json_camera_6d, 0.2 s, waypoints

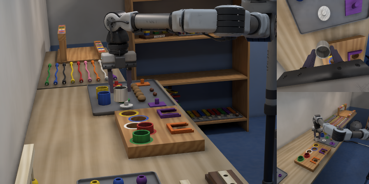R -60 -12 1538, 4 97 25, 99 -8 14, 47. Base. Camera 481, -5 -97 -25
{"arm": {"position": [-0.060, -0.012, 1.538], "rotation": [-0.157, -0.239, 0.958, 0.987, -0.080, 0.142], "gripper": 0.047}, "base": [0.000, 0.000, 0.000]}

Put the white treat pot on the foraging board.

{"arm": {"position": [-0.047, 0.003, 1.487], "rotation": [-0.157, -0.237, 0.959, 0.986, -0.091, 0.139], "gripper": 0.037}, "base": [0.000, 0.000, 0.000]}
